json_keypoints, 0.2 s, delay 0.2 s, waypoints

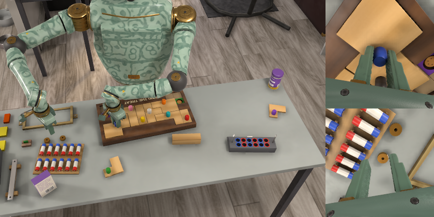R 464 -360 982, 0 -1 -100, -70 -71 0, 30. L 373 -74 918, -1 1 -100, -70 -72 0, 20. Base. Camera 1363 161 2195, -65 -1 -76, -2 100 1
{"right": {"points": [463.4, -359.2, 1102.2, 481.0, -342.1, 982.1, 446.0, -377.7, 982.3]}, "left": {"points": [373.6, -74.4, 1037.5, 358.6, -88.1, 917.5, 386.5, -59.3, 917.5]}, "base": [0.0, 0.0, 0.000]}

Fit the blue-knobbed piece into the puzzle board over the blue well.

{"right": {"points": [464.0, -359.7, 1102.3, 480.8, -341.6, 982.2, 446.1, -377.6, 982.3]}, "left": {"points": [374.5, -74.3, 1034.1, 365.9, -81.0, 914.1, 380.0, -66.8, 914.0]}, "base": [0.0, -0.1, 0.000]}
